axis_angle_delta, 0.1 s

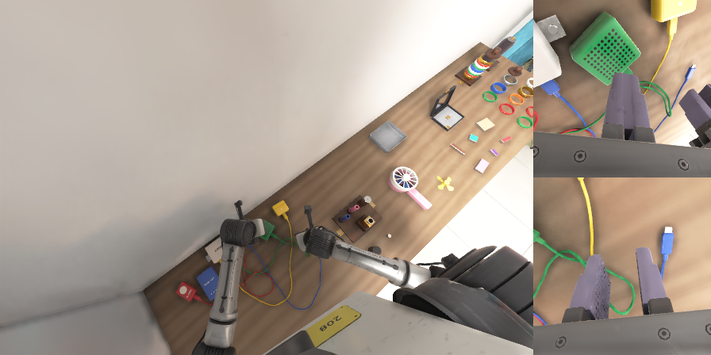R 214 -194 76, 25 -3 -97, -17 -99 -1, 28. L 315 -53 110, 0 -40 -92, -30 -88 38, 0. Base. Head -29 69. Camera 209 -27 896, 32 -17 -93, -48 -88 0

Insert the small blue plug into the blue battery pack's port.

right position: -1.0 -2.0 -1.4; rotation: -0.05 0.03 -1.00 8.5
left position: 0.0 0.0 0.0
base: 0.0 0.0 0.0
head: 0.1 0.0
